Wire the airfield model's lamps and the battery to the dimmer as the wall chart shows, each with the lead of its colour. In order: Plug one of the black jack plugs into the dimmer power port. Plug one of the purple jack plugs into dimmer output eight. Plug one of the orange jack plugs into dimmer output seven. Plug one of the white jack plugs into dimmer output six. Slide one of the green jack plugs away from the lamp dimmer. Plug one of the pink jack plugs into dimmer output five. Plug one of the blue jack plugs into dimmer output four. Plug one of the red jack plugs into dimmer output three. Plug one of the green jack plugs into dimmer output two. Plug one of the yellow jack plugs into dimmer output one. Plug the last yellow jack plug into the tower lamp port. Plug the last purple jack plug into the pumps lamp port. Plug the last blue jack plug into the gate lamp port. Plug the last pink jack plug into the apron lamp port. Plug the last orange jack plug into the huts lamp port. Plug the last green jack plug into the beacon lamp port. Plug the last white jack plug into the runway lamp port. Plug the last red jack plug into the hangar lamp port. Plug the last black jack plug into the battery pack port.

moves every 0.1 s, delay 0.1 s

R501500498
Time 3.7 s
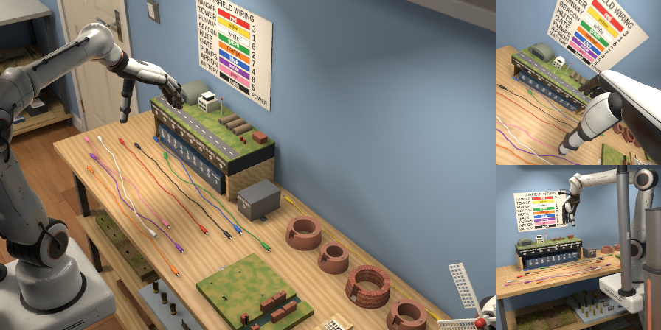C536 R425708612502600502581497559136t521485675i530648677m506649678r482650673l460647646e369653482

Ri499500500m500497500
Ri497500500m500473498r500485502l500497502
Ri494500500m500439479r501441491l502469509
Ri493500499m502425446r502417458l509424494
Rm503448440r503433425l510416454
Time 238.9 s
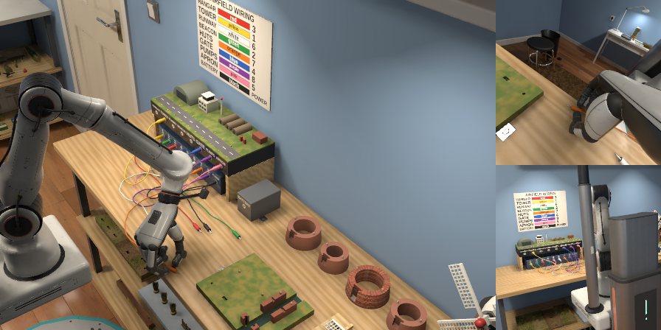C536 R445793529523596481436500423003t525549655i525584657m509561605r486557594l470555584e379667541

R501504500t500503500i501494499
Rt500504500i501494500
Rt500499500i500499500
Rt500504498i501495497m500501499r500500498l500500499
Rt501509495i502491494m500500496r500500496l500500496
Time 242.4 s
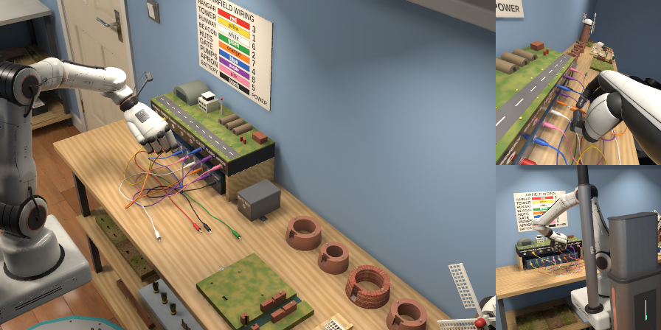C536 R435762637534593516558492419000t525552655i526577657m509564589r485561580l469560572e358665556

Rt501508496
R502501498t501505498i501495498r500501499l500500499
Rt501504498i501496498r500501500l501500500
Rm500500501
Rr500500501
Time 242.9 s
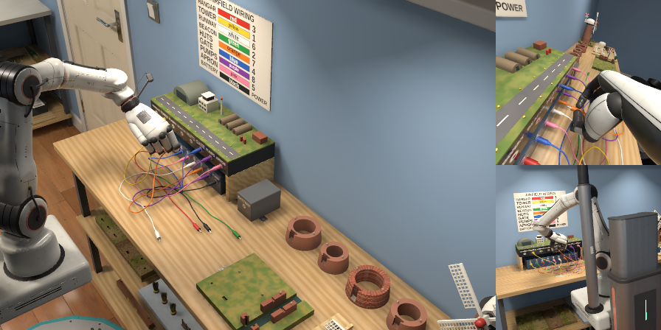C536 R436763638534593517559493420000t525552655i526577657m509564589r485561579l468560572e359665557

R502501496
hold
hold
hold
R508500503498502503500
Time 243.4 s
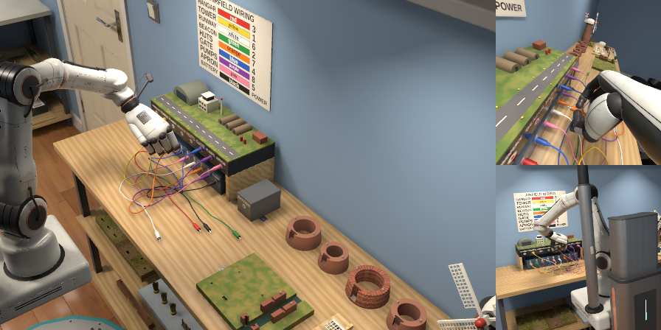C536 R436763637534593517559493420000t525552655i526577657m509564589r486561580l469560573e358665556

R514500507496503505500
R518501510495504507500t501505498
R518501511495504507500t501506497i501495497
R515501509t501507497i501494497r500500499
R509502505i501493496
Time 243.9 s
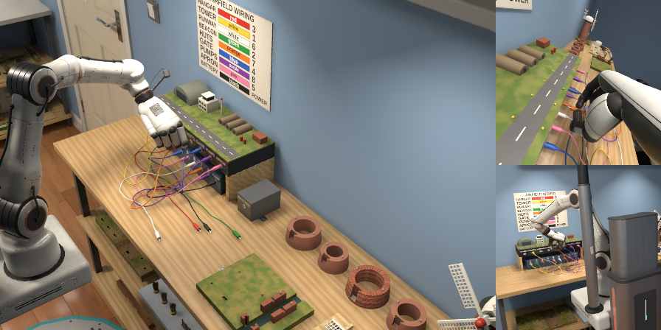C536 R443763642525596508555493417000t525552655i527577657m509564589r486561580l469560573e365670566

R506501501t501509496i501492496
R505501500500500500500t501506497i501495497m500500499
R504501500t501504498i501496498
R503501499m500500501
hold
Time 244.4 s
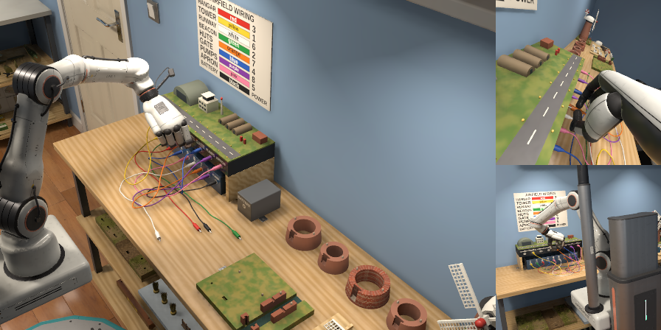C536 R445763644525597508554493416000t525552655i526577657m509564589r486561580l469560572e367671569

Rt501505498
Rt501506497i501495497
Rt501507497i501494497m500500499
Rt501508497i501493497
R503501499t502512494i502488494m500499500r500500501l500499501
R504501500t502513494i502488493r499500500
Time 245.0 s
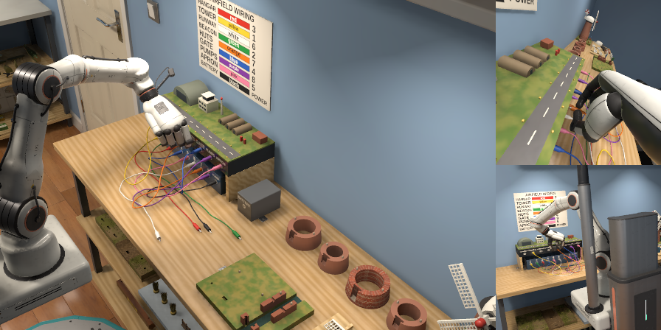C536 R446763644525596508555493416000t525552655i526577657m509564589r486561580l469560572e367671569

R504501501t503515493i503486492
R504501500t503517492i503485491m500501499l501501499
R504501500t503518490i503483489r500501499
R504501500t503519490i503482489
R505501501
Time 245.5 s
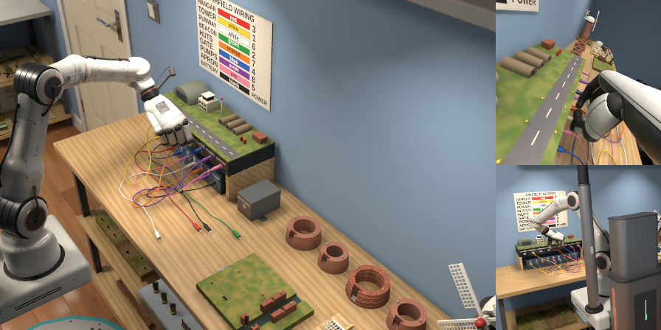C536 R446763645525596508555493416000t524553655i527577657m509564589r485561580l469559573e368672570

R506501502
R507501502
R508501503
R508501503
R508501503
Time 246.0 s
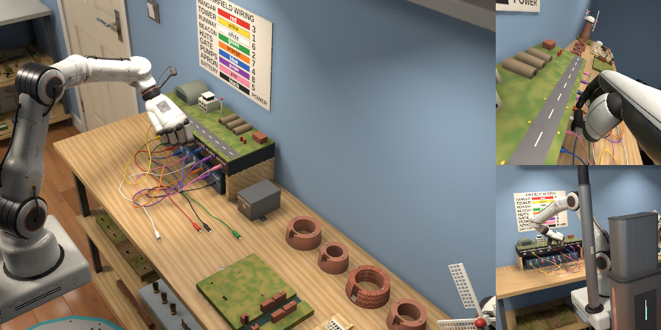C536 R447763646525596508554493416000t523553654i526577657m509564589r485561580l469560572e369673571

hold
hold
R501501498t505514493i503486492
R498501496t502505498i501495498
R498501496t499500500i500501500l500500501
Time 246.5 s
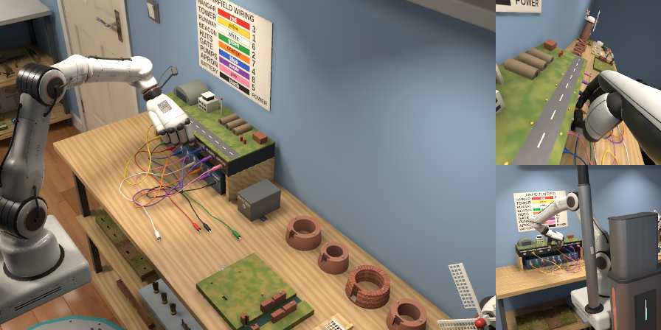C536 R448763646526596508554493416000t523553655i526577657m509564589r485561580l469560572e369673571

Rt498499500l500500501
Rt499498500i500502500l501500500
R500501497t500497500i500502500l501500500
R500501497500500500500t500494499i499507499m500499503r500499502l501499501
Rt501492500i498511499m500499508r500500505l500499502
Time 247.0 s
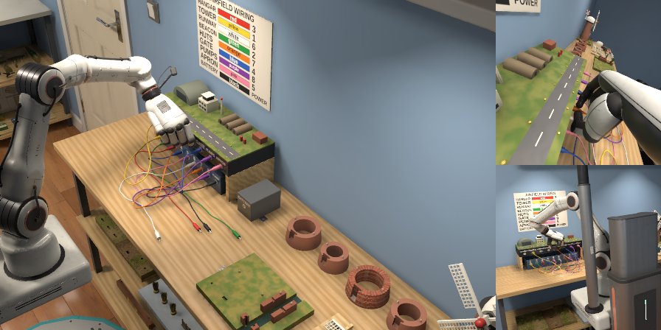C536 R447763646525596508554493416000t523550655i526580658m509564589r485561580l469560572e368672571

Rt501495500m500499508r500497508l500498504
R502501498t501498500i499504500m500500509r500499505l501497508
R501500497t501500500m500499508r500496506l501499505
R496495493500501500500i500499500m500500503r500498505l501500502
R490488488500504500500m500500503r500498504l501500502
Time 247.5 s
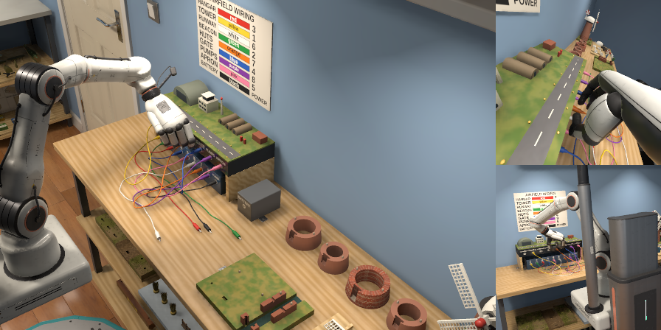C536 R447763645525596508554493416011t524544654i525590657m509562601r486558588l469556580e368672570

R491480483500508501500m500500503r500500503
R497477478500513502500r500501502l500500502
R507475473500516502500l500500502
R515475471499518502500
R521480469499519503500
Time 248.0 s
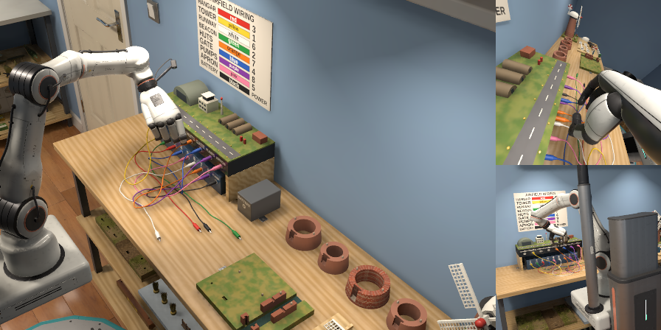C536 R444752636526597505539494408011t524544655i525590657m509562605r486557594l469556583e367670566

R524487467499519503500l501499501
R526491465499519502500
R526495464500518502500
R526498463500518502500
R527500462500519502500
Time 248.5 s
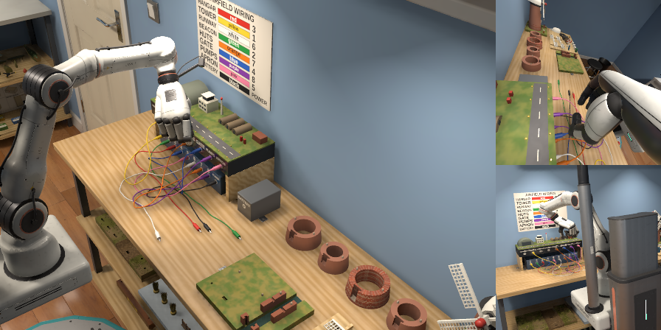C536 R454743621522597497508496400011t524544655i525590657m509562605r486557594l470555584e376672566

R526502464500519502500
R525503463500518502500
R524504463500518501500
R524505463500518501500
R525509464500518501500
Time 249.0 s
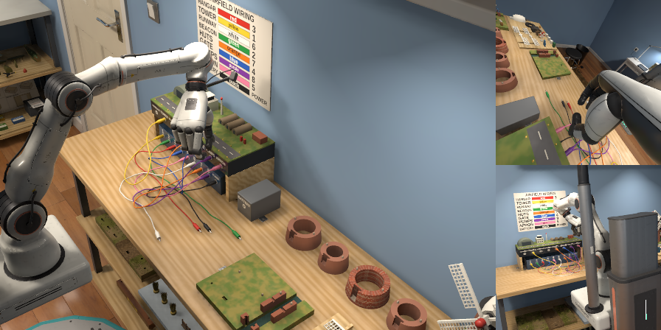C536 R467742601517598493473497404011t524544655i525590657m509562605r486557594l470555584e389678565

R524514465501518501500
R522520467501518501500
R520524470501518501500
R518529473501518500500
R515533477501518500500
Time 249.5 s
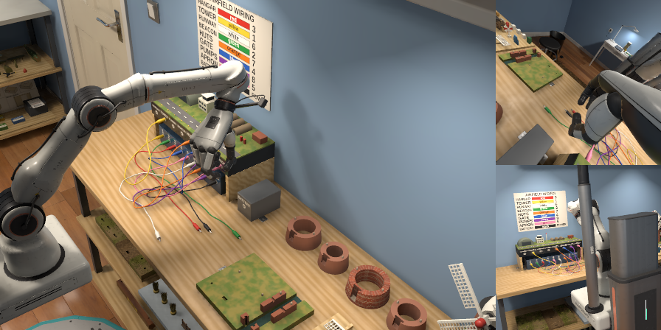C536 R481750581511599489438498421011t524544655i525590657m509562605r486557594l470555584e405688562

R513536480502517500500
R512539483502517500500
R511542485501512500500
R512545486501505500500
R511543487
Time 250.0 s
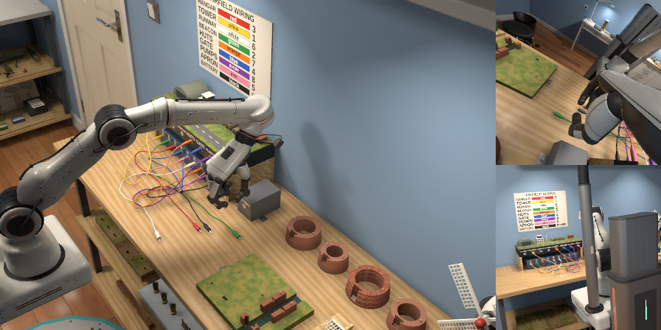C536 R487770570507599488417499444011t524544655i525590657m509562605r486557594l470555584e417700558

R509537490
R505528495
R503519499
R502510500
hold
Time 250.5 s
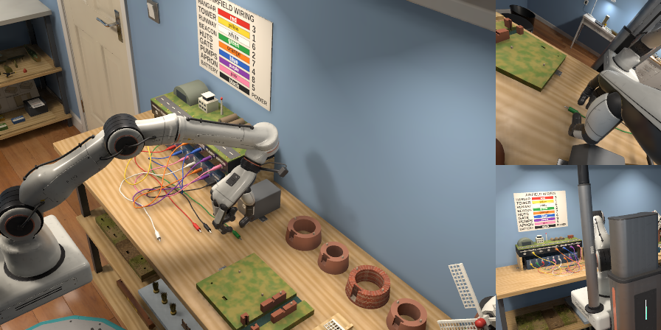C536 R490789566507599489417499445011t524544655i525590657m509562605r486557594l470555584e421705557

hold
R502501501
Rt500502500i500497500
R501504499t500505500i501495500
R499507497i501495500
R499510498500500501500i501495500
